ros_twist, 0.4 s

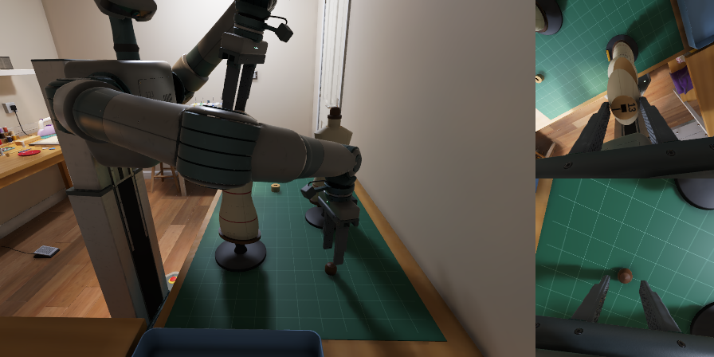R 654 -197 68, 0 0 -100, -34 94 0, 54. L 394 -148 424, -28 8 -96, -27 -96 0, 53. Base. Camera 563 -780 528, -13 91 -40, 99 13 -2

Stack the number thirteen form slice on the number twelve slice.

right_twist: {linear: {x: 0.000, y: 0.000, z: 0.000}, angular: {x: 0.00, y: 0.00, z: 0.00}}
right_gripper: {position: 0.054}
left_twist: {linear: {x: 0.000, y: -0.003, z: -0.002}, angular: {x: 0.01, y: 0.00, z: 0.02}}
left_gripper: {position: 0.051}
cmd_vel: {linear: {x: 0.000, y: 0.000}, angular: {z: 0.000}}
